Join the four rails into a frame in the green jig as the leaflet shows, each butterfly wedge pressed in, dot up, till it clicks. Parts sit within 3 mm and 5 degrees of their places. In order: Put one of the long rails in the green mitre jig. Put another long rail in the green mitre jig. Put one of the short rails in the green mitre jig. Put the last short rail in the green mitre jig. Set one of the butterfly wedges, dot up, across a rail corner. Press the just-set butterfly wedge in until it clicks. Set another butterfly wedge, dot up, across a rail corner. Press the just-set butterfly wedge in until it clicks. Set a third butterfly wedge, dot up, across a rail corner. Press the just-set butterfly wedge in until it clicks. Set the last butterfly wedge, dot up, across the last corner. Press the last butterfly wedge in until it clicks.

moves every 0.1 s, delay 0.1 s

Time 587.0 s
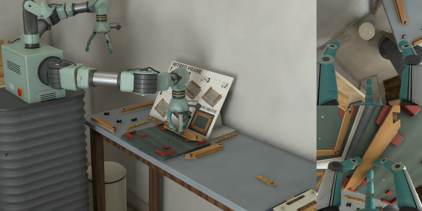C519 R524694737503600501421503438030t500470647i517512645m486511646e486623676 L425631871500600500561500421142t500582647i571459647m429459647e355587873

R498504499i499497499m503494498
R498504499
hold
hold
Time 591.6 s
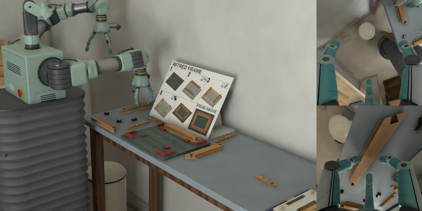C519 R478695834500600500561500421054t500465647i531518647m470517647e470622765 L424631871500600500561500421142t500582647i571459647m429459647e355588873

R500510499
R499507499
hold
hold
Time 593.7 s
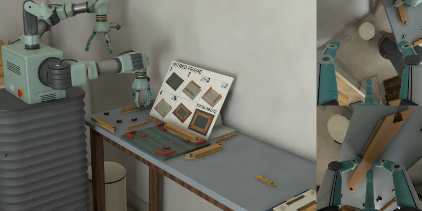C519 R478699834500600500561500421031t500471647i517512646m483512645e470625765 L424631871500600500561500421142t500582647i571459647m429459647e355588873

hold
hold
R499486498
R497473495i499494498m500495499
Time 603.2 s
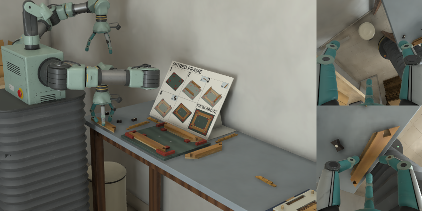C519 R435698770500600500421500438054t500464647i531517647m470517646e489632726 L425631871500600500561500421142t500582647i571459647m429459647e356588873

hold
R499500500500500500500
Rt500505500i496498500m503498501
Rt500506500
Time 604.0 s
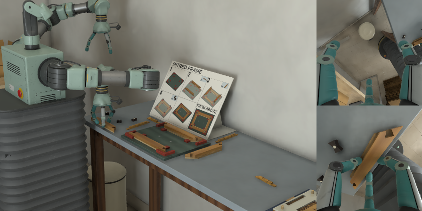C519 R435699770500600500421500438041t500472647i525515647m475515647e489634726 L425631871500600500561500421142t500582647i571459647m429459647e356588873

Ri495497500m500500499
Rm499500499
Ri495496499
Ri495496499
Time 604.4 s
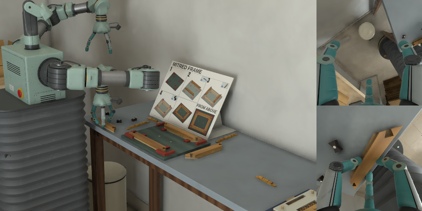C519 R435699770500600500421500438039t500471647i521514647m476514646e489634726 L425631871500600500561500421142t500582647i571459647m429459647e356588873

Ri495496499
Rt500504499i498498499m501499500
R499499499t500507497i496496497m506497498
Rt500509497i495495497m507496498
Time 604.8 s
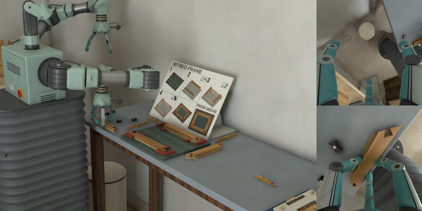C519 R435699770500600500421500438037t500471647i519513647m476514646e489634726 L425631871500600500561500421142t500582647i571459647m429459647e356588873

hold
Rt500507498i496494498m503496499
Rm500496499
Ri497493498
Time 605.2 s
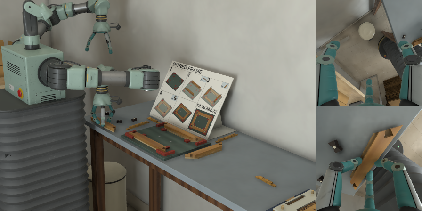C519 R435699770500600500421500438033t500472647i517513646m480513645e489634726 L425631871500600500561500421142t500582647i571459647m429459647e356588873

hold
Ri496495498m503497499
hold
R500493499
R500481499
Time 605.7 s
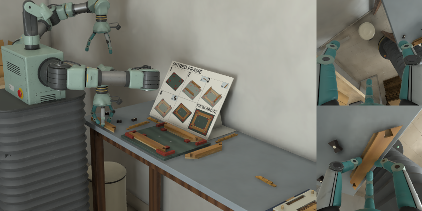C519 R435699770500600500421500438032t500472647i517513646m481513645e489633726 L425631871500600500561500421142t500582647i571459647m429459647e356588873

R508470493500499500500
R521463483500497500500
R538467470500491500500
R552477458500483500500
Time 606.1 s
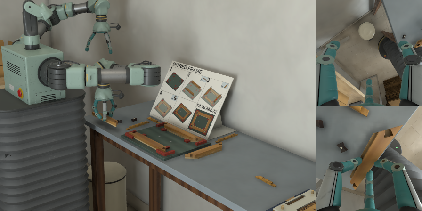C519 R440689766500600500423500436032t500472647i516513646m481513645e491625718 L424632871500600500561500421142t500582647i571459647m429459647e356588873

R561487452500474500500
R566495448500467500500
R567498448500462500500
R567499448500458500500e478489417
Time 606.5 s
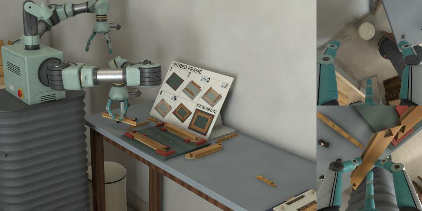C519 R458686752500600500443500418032t500472647i516513646m481513645e490620694 L425631871500600500561500421142t500582647i571459647m429459647e356588873

R567498448500456500500
R567498448500455499500
R567499448500454499500
R567499448500454499500
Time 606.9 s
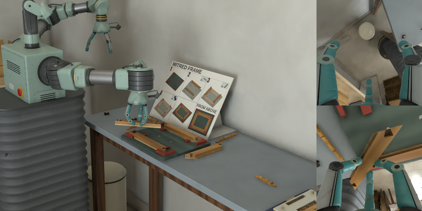C519 R481686735499600501488500401032t500472647i516513646m481513645e482617668 L425631871500600500561500421142t500582647i571459647m429459647e356587873

R567498448499456499500i497494498m501496499
R567498448499458499500
R567499448500461499500
R567499449500465499500
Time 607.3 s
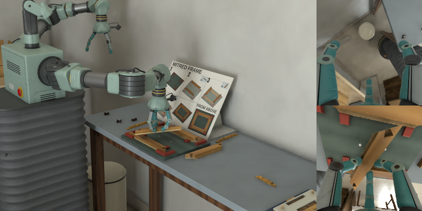C519 R506686716499600500541501409032t500472647i516512646m481513645e474619654 L425631871500600500561500421142t500582647i571459647m429459647e356588873

R562501451500473499500
R555502457
R540505469499492499500
R524509482
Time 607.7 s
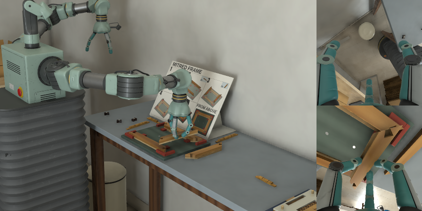C519 R525688702499600501560501420032t500472647i516512646m481513645e474619653 L425631871500600500561500421142t500582647i571459647m429459647e356588873

R510509492
hold
R499502500500500499500
hold
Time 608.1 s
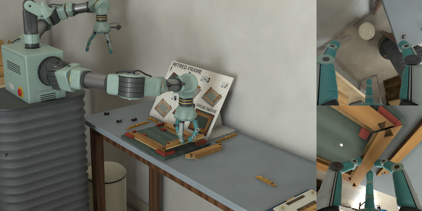C519 R528690700499600500561500421032t500472647i516512646m481513645e475620654 L425631871500600500561500421142t500582647i571459647m429459647e355588873

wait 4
R498497501
hold
R498497501
R498497501
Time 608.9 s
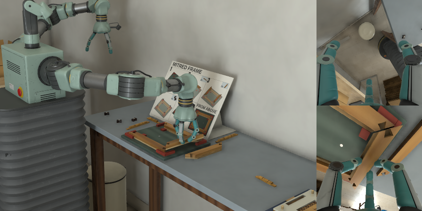C519 R527690700500600500561500421032t500472647i516512646m481513645e475620654 L425631871500600500561500421142t500582647i571459647m429459647e356588873

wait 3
R498502500501500501500
R498505501
R497506501i498494499m501496499
R497503502
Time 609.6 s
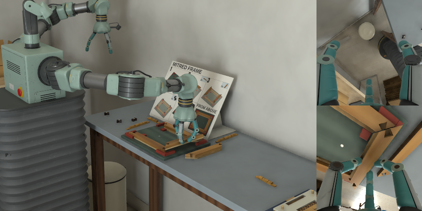C519 R527691700499600501561501421032t500472647i516512646m481513645e475620654 L425631871500600500561500421142t500582647i571459647m429459647e356588873

R496501502
R496499503
R497500502i496495498m502498499
R498501502
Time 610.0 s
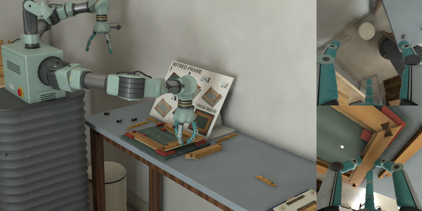C519 R527693701499600501561501421032t500472647i516512646m481513645e475620654 L425631871500600500561500421142t500582647i571459647m429459647e356588873

R498502501
R498502500
R499501499
R500500499m502496499
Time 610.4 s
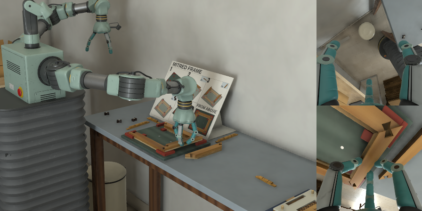C519 R526694701499600501561501421031t500473647i516513646m481514645e475621654 L425631871500600500561500421142t500582647i571459647m429459647e356588873

R500499498
R500499498
R499501499
R499503500
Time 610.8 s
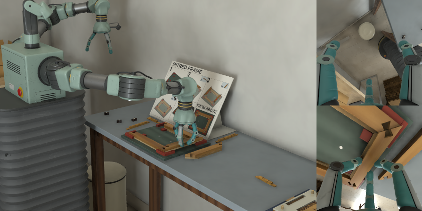C519 R527694701499600501561501421031t500472647i516513646m481513645e475621654 L425631871500600500561500421142t500582647i571459647m429459647e355588873

R498504501
R498504501
hold
hold
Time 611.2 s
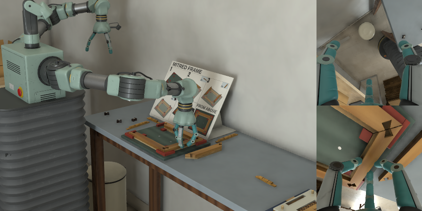C519 R527696701499600501561501421031t500472647i515513646m481513645e475621655 L425631871500600500561500421142t500582647i571459647m429459647e356588873

hold
Rt500505498i498496498m501498499
Rt500502500i499499500m500499500
R499497500t500499500i501500500m499500500
R499495500t500498500i502501500m498501500
R499488500t500497500i503501500m497502500
R501481499t500496500i504502500m496502500
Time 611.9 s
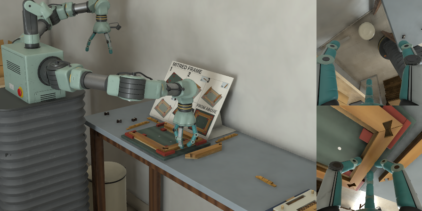C519 R527696701499600501561501421034t500470647i516514646m480514645e475621655 L425631871500600500561500421142t500582647i571459647m429459647e356588873

R514477495t500493500i512505501m492503501
R531479490t500496499i512504500m492503501
R548485485i510502500
R557494483499500499500m496501501
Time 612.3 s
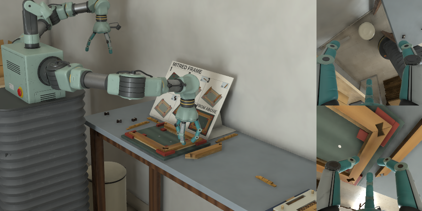C519 R533690699499600501561502421051t500464647i527518646m472517646e477619659 L425631871500600500561500421142t500582647i571459647m429459647e356588873

R553505483
R542513487
R525515491
R511514496
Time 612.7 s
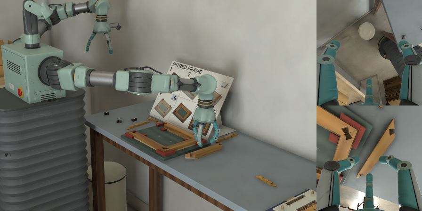C519 R550692694499600500561501421054t500464646i530518646m470518647e484621672 L425632871500600500561500421142t500582647i571459647m429459647e355588873

R503508498
hold
hold
hold
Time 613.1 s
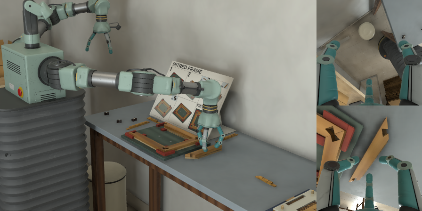C519 R552695693499600500561501421054t500464646i530518646m470518647e485622673 L425631871500600500561500421142t500582647i571459647m429459647e355588873

hold
R497503501
R497507501500500499500
R497510501
R498510500
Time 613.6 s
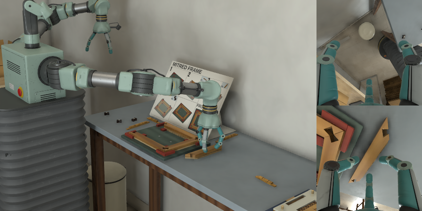C519 R551696693500600500561500421054t500464646i530518646m470518647e485623673 L425631871500600500561500421142t500582647i571459647m429459647e355588873

hold
hold
hold
Rt500503500i497498500m504498500
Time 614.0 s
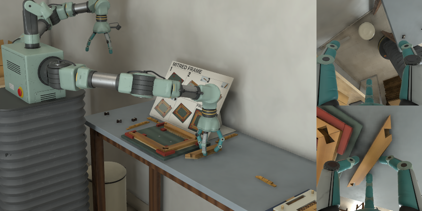C519 R551699693500600500561500421054t500464646i530518646m470518647e485624673 L425631871500600500561500421142t500582647i571459647m429459647e355588873

Rt500504500i496498500m505497500
hold
Rt500504501i496498501m505497500
Rt500504501i497498501m505497500
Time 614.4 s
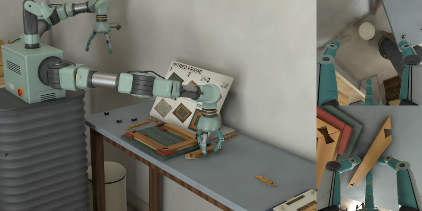C519 R551699693500600500561500421046t500468646i527516646m474515647e485624673 L425631871500600500561500421142t500582647i571459647m429459647e355588873

Rt500504500i496497500m505497500
Rt500506500i495497500m502499500
Rt500501500i495497500m500500499
Ri495497500
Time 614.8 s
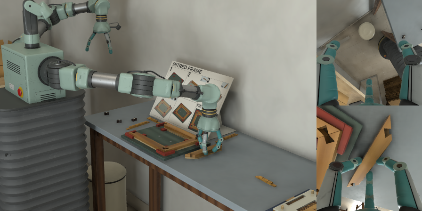C519 R551699693500600500561500421038t500472647i523514647m477514647e485624673 L425631871500600500561500421142t500582647i571459647m429459647e355588873

Rt500500499i495496499
Ri494495499
Ri494495499m499500500
Rt500506498i496497498m503498499
Rt500509497i494495496m506496498
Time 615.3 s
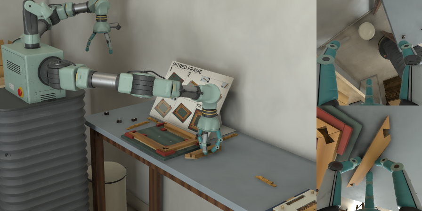C519 R552699693500600500561500421036t500470647i518512647m477514646e485624673 L425631871500600500561500421142t500582647i571459647m429459647e355588873

hold
Ri497495498
Rt500507498i498494498m502496499
Rm501496499
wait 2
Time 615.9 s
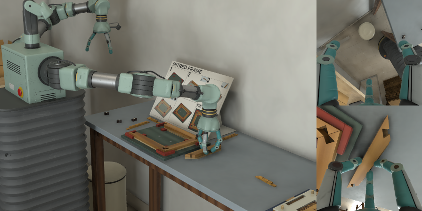C519 R551699693500600500561500421031t500471647i516512646m481513645e485624673 L425631871500600500561500421142t500582647i571459647m429459647e355588873

R498486501i499494499m500496499
R495473503
R482463514
R466462528
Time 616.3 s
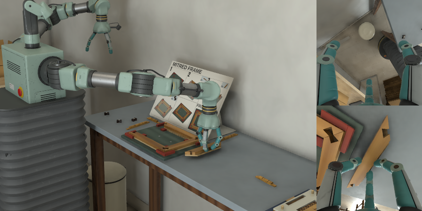C519 R551695693500600500561500421032t500471647i516511646m480512645e484623672 L425631871500600500561500421142t500582647i571459647m429459647e355588873

R449471544i500493499
R438482553
R432492558500501501500
R430496560500501501500e499495499
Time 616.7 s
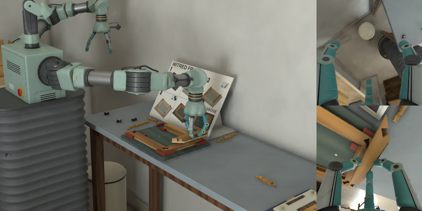C519 R533686709501600500561499421032t500471647i517511646m481512645e480618663 L425631871500600500561500421142t500582647i571459647m429459647e355588873

R429498561m499495500
R429499561
R428499562500501501500
R430500560
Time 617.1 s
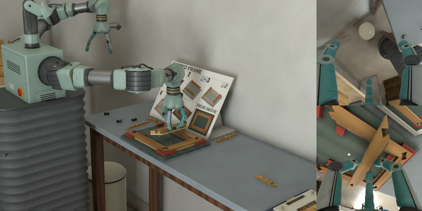C519 R513686727501600500561499420032t500471647i516511646m480512645e480617664 L425631871500600500561500421142t500582647i571459647m429459647e356587873

R437502554
R447504545
R464508530
R479511516
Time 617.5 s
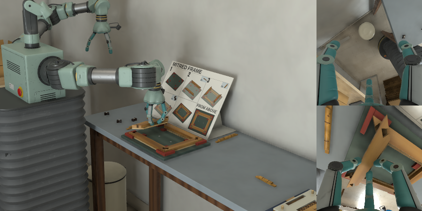C519 R493688745500600499560499420032t500470647i516511646m480512645e486617676 L425631871500600500561500421142t500582647i571459647m429459647e356587873

R491509506
R497504501501500500500
hold
R499499499
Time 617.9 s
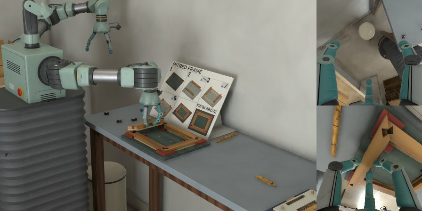C519 R491690747500600500560500420032t500470647i516511646m480512645e486618678 L425631871500600500561500421142t500582647i571459647m429459647e356587873

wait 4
R499499499
hold
hold
R500502499502500501500
R501505498503500501500
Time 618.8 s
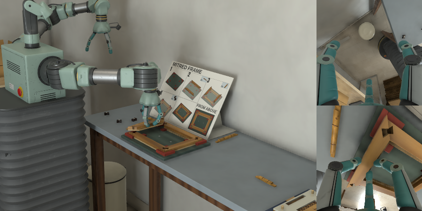C519 R491690746500600500560500420032t500470647i516511646m480512645e486618677 L425631871500600500561500421142t500582647i571459647m429459647e355587873

R502506497503500501500
R501504497
R501501497
R501500497
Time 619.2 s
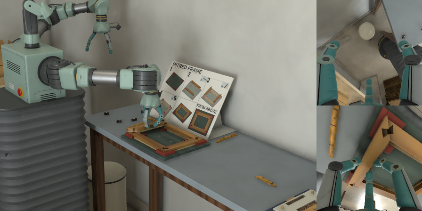C519 R491692746499600503560503420032t500470647i516511646m480511645e486620675 L425631871500600500561500421142t500582647i571459647m429459647e355587873

R501501497
R500502498
R499503499
R499503499
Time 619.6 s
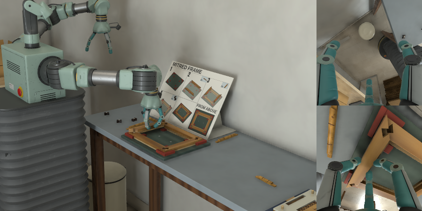C519 R492693745499600503560503420032t500470647i516510646m480511645e485620675 L425631871500600500561500421142t500582647i571459647m429459647e355587873

R499502500
R498500501
hold
R497499502
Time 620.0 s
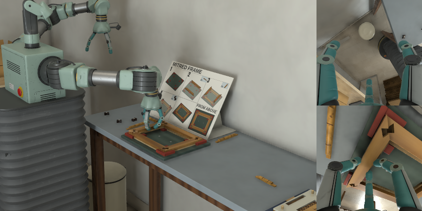C519 R492694745499600503560503420032t500470647i516510646m480511645e486621675 L425631871500600500561500421142t500582647i571459647m429459647e355587873

R498501501
R498503500
R499505499
R500504499
